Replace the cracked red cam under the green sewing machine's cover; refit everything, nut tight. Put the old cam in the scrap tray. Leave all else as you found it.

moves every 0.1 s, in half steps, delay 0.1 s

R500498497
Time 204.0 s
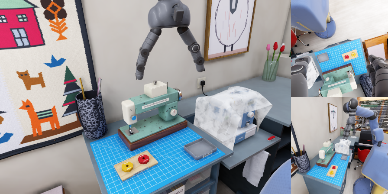C524 R516536376500600500401500489152t500408677i515590678m485590678e628487373

R500494497
R501486498e499488502
R501472498e498472499
R501460496e500462500
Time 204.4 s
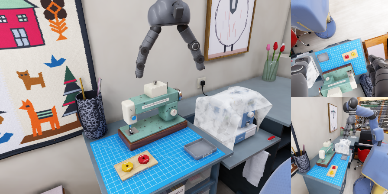C524 R516534376500600499401500489152t500408677i515590678m485590678e628486373

R501452496e501462508
R500448497e501462511
R501450498e501462508
R501456498e500460503
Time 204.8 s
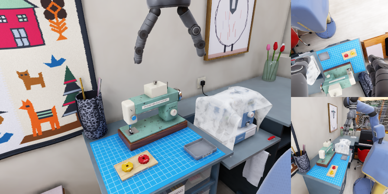C524 R516523376500600499401500489152t500408677i515590678m485590678e629477375

R500458497e500458500
R500460497e498460499
R500460497e499462502
R501460498e500462503
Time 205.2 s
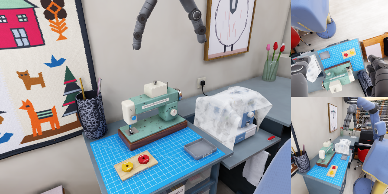C524 R516514376500600499401500489152t500408677i515590678m485590678e629468375

R501460498e499462502
R501460496e499460502
R501458496e499460502
R500458497e499460502
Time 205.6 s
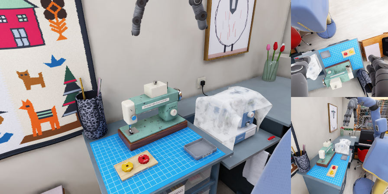C524 R516505376500600499401500489152t500408677i515590678m485590678e629459375

R501462498e497460497
R501472498e495460491
Re495478493
R499496494
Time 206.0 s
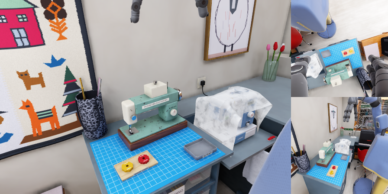C524 R516498376500600500401500489152t500408677i515590678m485590678e628450373

hold
hold
hold
hold
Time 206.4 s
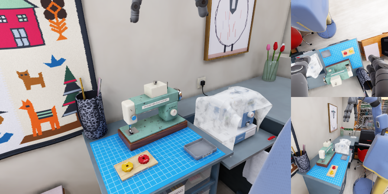C524 R516498376500600499401500489152t500408677i515590678m485590678e628449373

B500500506
B500500520
B500500536
B500500550
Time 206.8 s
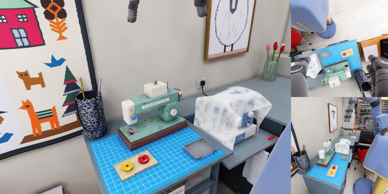C524 R514498371500600499401500485152t500408677i515590678m485590678e626449373

B500500559
B500500564
B500500562
R501498498 B500500556
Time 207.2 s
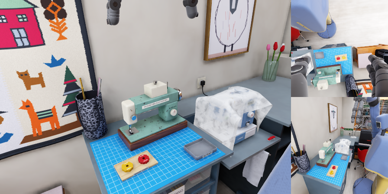C524 R505498351501600500406500467152t500408677i515590678m485590678e616449374

B500500544
B500500529
B500500513
hold
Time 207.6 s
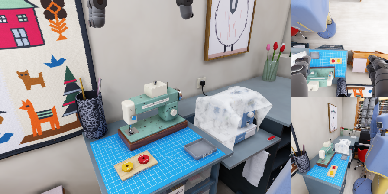C524 R501498337501600500410501456152t500408677i515590678m485590678e608449373

hold
hold
hold
R502502504500512497500t500504500i500496500m500496500e510494488
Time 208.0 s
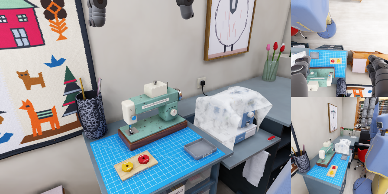C524 R501498338500600500410500456152t500408677i515590678m485590678e608449373

R503506513498528496500t500512500i500488500m500488500
R504512524497554495500e521492499
R503518541493576489500t500510499i500490499m500490499e525494520
R503526559487586484500t500508499i500491499m500491499e524498553
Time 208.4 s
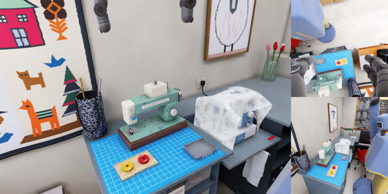C524 R501501342505600497401504486137t500419677i515579679m485579679e611448371

R503534572483588483500t500507500i500496500m500496500
R506536575486590486500t500502500
R509534572490590490500t500503502i500493501m500493501
R508532566495588491500t500498500i500497500m500497500
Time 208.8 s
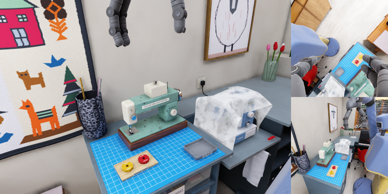C524 R502509358510597480416519551125t500426677i515573678m485573678e616448385

R507532568496588489500t500503500i500497500m500497500
R506536572497590487500t500517501i500489501m500489501
R504536573497588487500t500503500i500498500m500498500
R504536571497588485500t500497499i500503499m500503499
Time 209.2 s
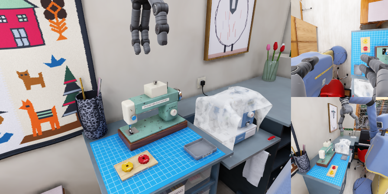C524 R503517374503596472471528592107t500435678i515565679m485565679e626445388

R505536569497588485500i500507499m500507499
R504534568497586485500t500496499
R504534568498586483500
R504536568500588482500
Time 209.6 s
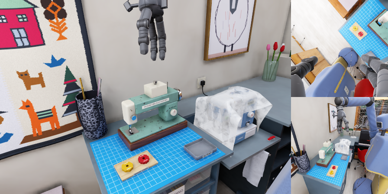C524 R504525391495595469539531587119t500428677i515570678m485570678e634445394

R504534568498588480500
R502534567497586482500
R501534568497586482500
R502536567498586480500
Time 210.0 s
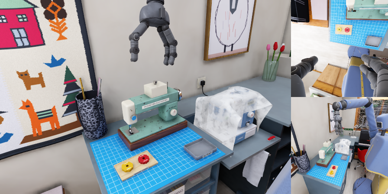C524 R505534407488595471588523540119t500428677i515570678m485570678e638446400

R502536567498586480500
R501534565498588480500
R501532565498588480500e489510520
R501534565498588480500e483510517
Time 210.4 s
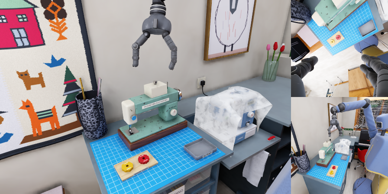C524 R506542424485596476596508474119t500428677i515570678m485570678e639449408

R502534567498588480500
R501534568500588482500
R500534567500588482500
R500536567500590482500
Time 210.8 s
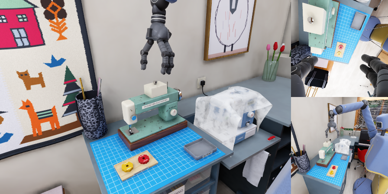C524 R507550440486598484557495418119t500428677i515570678m485570678e636452414

R500536567501590483500e462522521
R500534567501590483500
R501532565503588484500
R498534568504590483500
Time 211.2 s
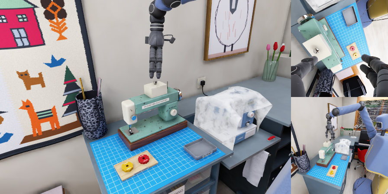C524 R508559456490599491490490401119t500428677i515570678m485570678e630457420

R498534566506590484500e441530519
R498530553506588487500e449530518
R498522540506580489500e458530523
R497512526504560493500e468524517
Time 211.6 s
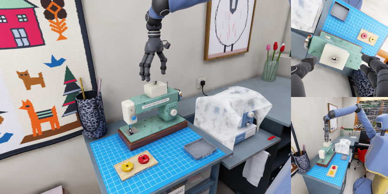C524 R508567471498600498428497430119t500428677i515570678m485570678e620463426

R497506513503536497500
R497502503503516497500
R500500497501504498500
hold
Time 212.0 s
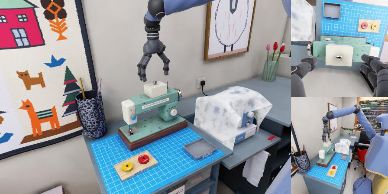C524 R508568474500600500413500450119t500428677i515570678m485570678e616467428

hold
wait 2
R497496495
R495494493
hold
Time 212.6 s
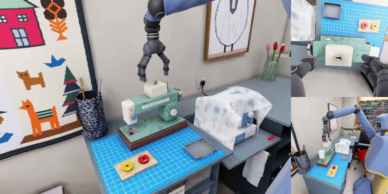C524 R508568474500600500414500450119t500428677i515570678m485570678e616467428

hold
hold
R501512498
R502528501
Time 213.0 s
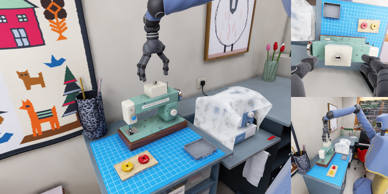C524 R508568474500600500414500449119t500428677i515570678m485570678e616467428

R502536501
R500538500
R501536498
R500534497
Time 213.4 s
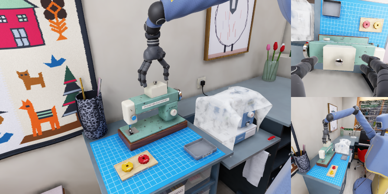C524 R508577475500600500414500449119t500428677i515570678m485570678e616470433

R500530497e494514513
R498524496
R498512496
hold
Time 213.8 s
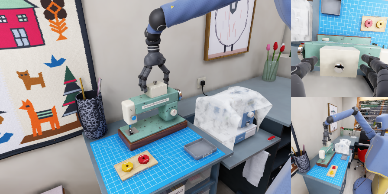C524 R508583475500600500414500449119t500428677i515570678m485570678e616472436

hold
hold
Rt500508500i500495500m500495500
hold
Ri500495500m500495500
